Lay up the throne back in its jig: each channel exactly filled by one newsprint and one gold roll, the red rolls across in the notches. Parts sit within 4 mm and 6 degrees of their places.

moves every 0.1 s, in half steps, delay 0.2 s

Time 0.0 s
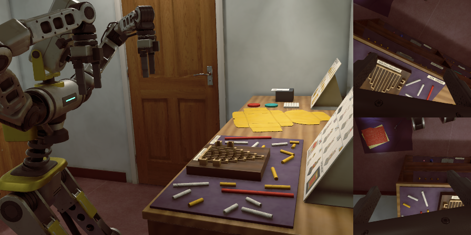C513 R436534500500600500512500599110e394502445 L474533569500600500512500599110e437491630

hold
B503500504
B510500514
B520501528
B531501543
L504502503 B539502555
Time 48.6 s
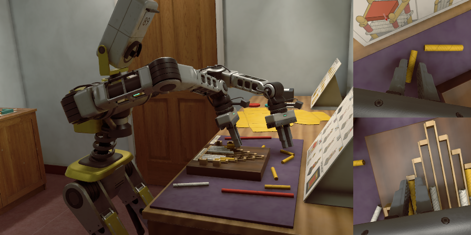C513 R552599543531594488463500407011e491525497 L599605551518594471415500448018e542544621

R500502500496502489500e496484510
R500506500493502481500
R496506501494500485500
R496504501497500495500
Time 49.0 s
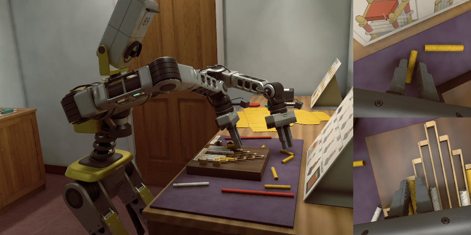C513 R552599543534593486462500407011e491524497 L599606550518594471415500448018e542544621

R498506500501500506500
R498508500504500513500
R498508500506500513500
R500508500504500511500
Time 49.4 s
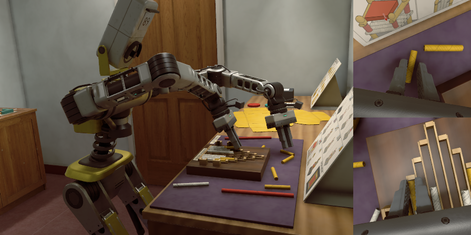C513 R551601544539591484462500407011e491523498 L599605550518594471415500448018e542544621

hold
R500502502502500502510
hold
R500500500
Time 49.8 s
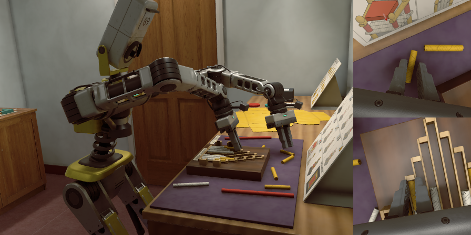C513 R551602543532594487462500407011e492526498 L599606550518594471415500448018e542544621

hold
hold
R500492500
R500484502500498500500
R496476512500494500500
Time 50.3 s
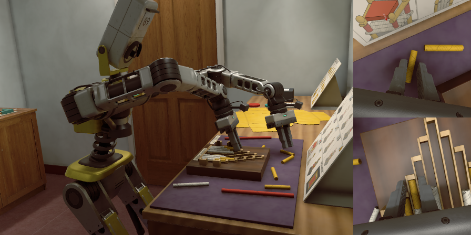C513 R551602544531594487462500407021e491526498 L599605550518594471415500448018e542544621

R494474523498486500500
R493478533498468500500
R490486537498452502500
R490492537498440502500
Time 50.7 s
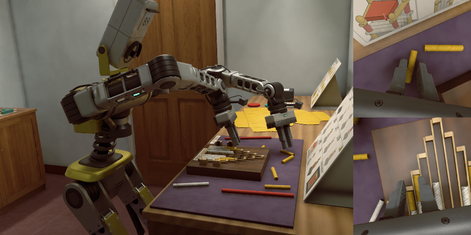C513 R551597547533594489470500405021e491524498 L599605550518594471415500448018e542544621

R490496539496432499500
R492498539496428499500
R492498539496426499500
R492498539496426499500
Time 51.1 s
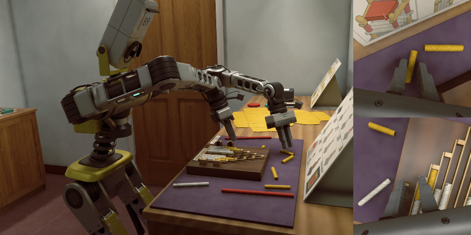C513 R548595555534594502515497401021e491524496 L599606550518594471415500448018e542544621

R490500539496428497500
R490500539498428498500
R490500539498428498500
R492500539498426498500
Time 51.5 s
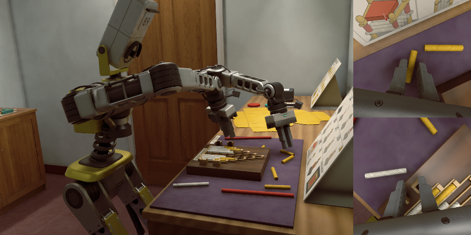C513 R546595563530594517563494423021e492529494 L599605550518594471415500448018e542544621

R490500541499426496500
R490500539499428496500
R490500539499428496500
R490502539499426496500
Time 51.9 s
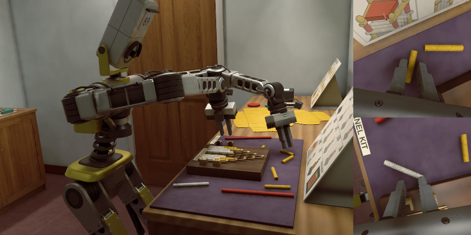C513 R544595572519594530594492466021e493535495 L599606550518594471415500448018e542544621

R492506537501426496500
R493514533501430496500
R494524525501438496500
R496532515501448496500
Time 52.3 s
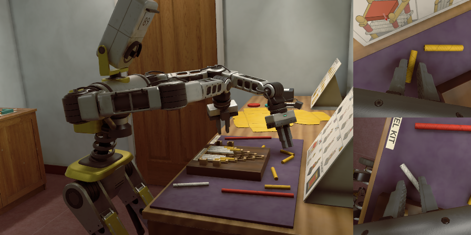C513 R542596580504593536598489518021e495542502 L599605550518594471415500448018e542544621

R497538508500460498500
R497536504500478498500
R500526500
R502514498500498500500
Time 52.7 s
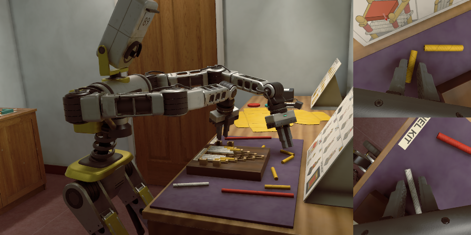C513 R541603583493593536586487550021e496548510 L599606550518594471415500448018e542544621

hold
hold
hold
R495504507
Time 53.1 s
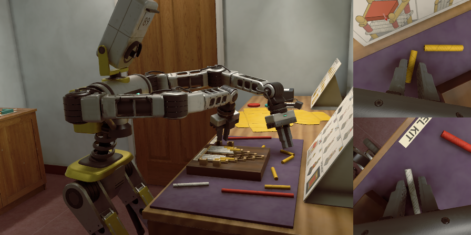C513 R541606583492593536585487551021e496551511 L599606550518594471415500448018e542544621

R490510515
R485516518
R487520518
R490520515
R494516509
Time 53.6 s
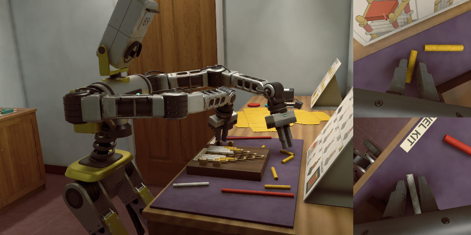C513 R540607585492593536585487551021e496551511 L599605550518594471415500448018e542544621

R497510506
R500504502500500500488
hold
hold
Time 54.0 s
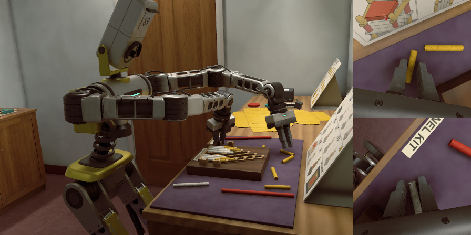C513 R538611587492593536585487551021e496553513 L599606550518594471415500448018e542544621

hold
hold
R500492500
R500482500
R500466500
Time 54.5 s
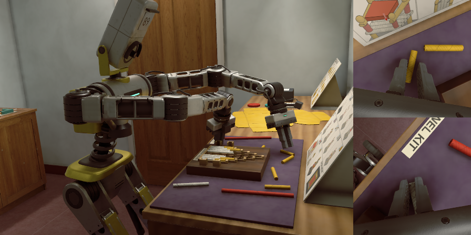C513 R538611587492593536585487551011e496553513 L599606550518594471415500448018e542544621

R500452498500502500500
R501442492500514500500
R500438486500528502500
R500448472500546502500
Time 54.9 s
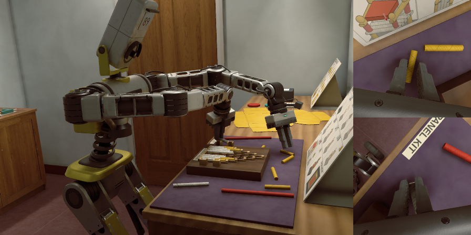C513 R538603587493593536586487550011e496550512 L599606550518594471415500448018e542544621

R502464462500558502500
R503478454499566504500e489458444
R504486450499568504500e486456449
R504492448499570504500
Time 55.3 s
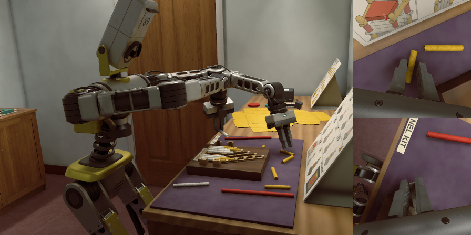C513 R539593581505593536598488517011e495541503 L599605550518594471415500448018e542544621

R504498446501570504500
R504500446501570504500
R502500446501570504500
R502500446501572504500
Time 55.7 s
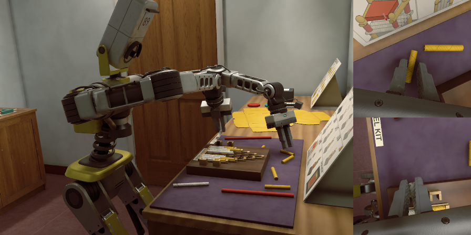C513 R540592569519593530594491467011e492533493 L599606550518594471415500448018e542544621

R504500446501572504500
R504500446504570503500
R502502446504570503500
R505502444504572503500
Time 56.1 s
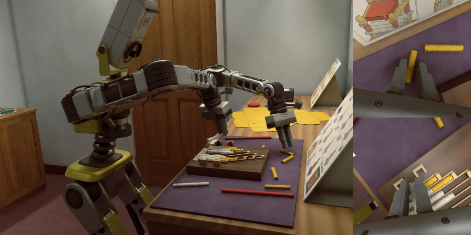C513 R540591558529594518565494424011e489526487 L599605550518594471415500448018e542544621

R504502446504572503500
R504504446502570500500e490476500
R502506448502570500500e491478503
R502508450504566501500e495486503
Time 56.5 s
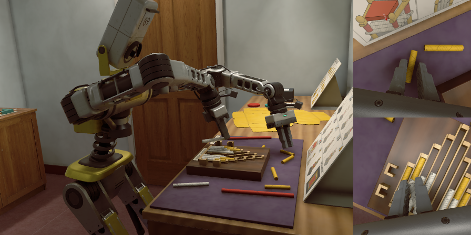C513 R541592546534594504519497402011e486521485 L599606550518594471415500448018e542544621

R504512450504560501500
R504518448502548498500
R503524454500534498500
R501526470500518500500
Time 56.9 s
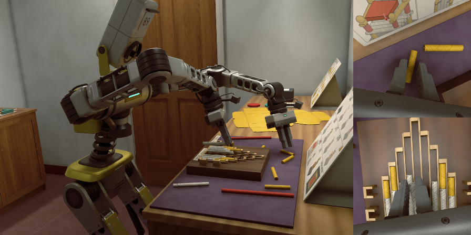C513 R542594535533594491473500404011e485518485 L599605550518594471415500448018e542544621

R502520486
R501512496
hold
hold
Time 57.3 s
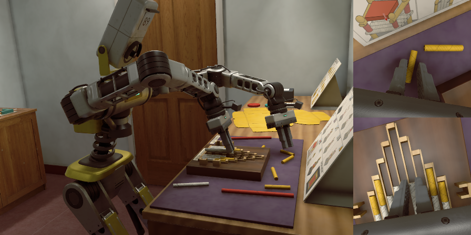C513 R543599530532594487462500407011e485520483 L599606550518594471415500448018e542544621

hold
R500502500 L505504493
R500506500 L508510485
R500512500 L509518481
R500514500 L509520481
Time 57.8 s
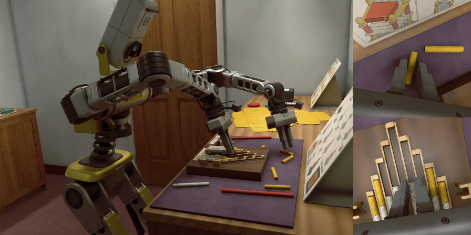C513 R542599530532594487462500407011e485520483 L599606550518594471415500448018e542544620

R498512502 L508520485
R496506501 L506516491
R496504501 L503510496
R498502502500500500510 L502504498498500500492
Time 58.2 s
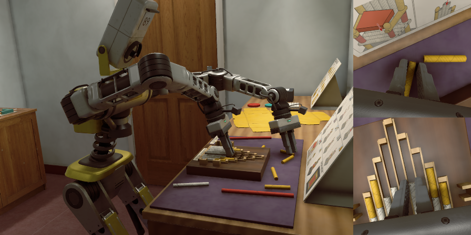C513 R542602530532594487462500407011e486522484 L601610546518594471415500448018e543547615

L500500500
R500500500 L500500502500500500500
hold
R500498500 L500498500
